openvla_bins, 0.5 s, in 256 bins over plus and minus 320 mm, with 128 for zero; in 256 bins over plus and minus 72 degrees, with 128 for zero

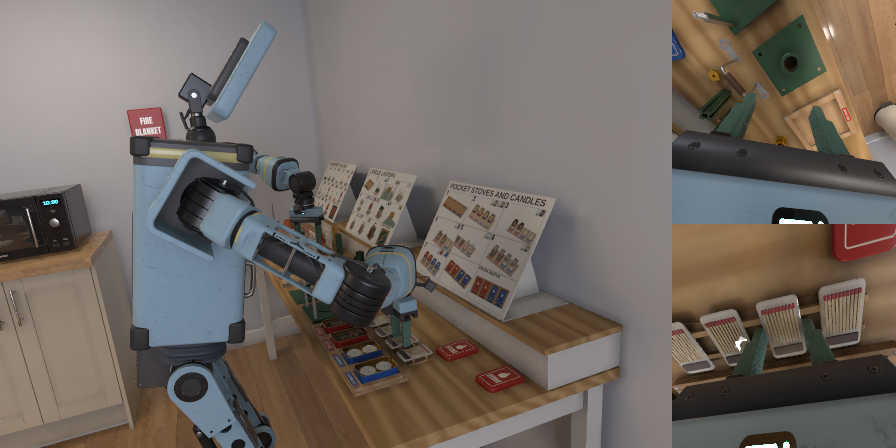R 169 293 1134, 10 97 23, 32 19 -93, 45. L -92 61 1522, 10 97 22, -89 -1 45, 67. Base. Camera 1386, -10 -97 -23

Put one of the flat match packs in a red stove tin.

122 119 127 128 128 128 91 128 128 128 128 128 128 156 128 128 128
